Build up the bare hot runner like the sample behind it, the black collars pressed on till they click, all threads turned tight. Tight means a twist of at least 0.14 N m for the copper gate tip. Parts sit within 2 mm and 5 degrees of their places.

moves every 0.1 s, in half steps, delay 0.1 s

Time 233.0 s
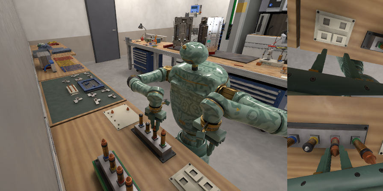C528 R512642414500600500569500428021e482595479 L558621357500600500443500582040e628585349

R502500501500610500500
R502500501500610500500
R502500501500610500500
R500500500500612500500
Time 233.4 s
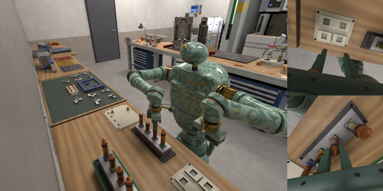C528 R512642414500600500494500400021e483586480 L558622357500600500443500582040e628585349

R500500500500612500500
R501502503500610500500
R501502503500610500500
R500502500500610500500
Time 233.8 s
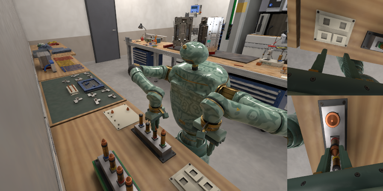C528 R512642414500600500422500438021e485576480 L558621357500600500443500582040e628585349

R500502500500610500500
R501502503498610499500
R501502503500610500500
R500502500500610500500
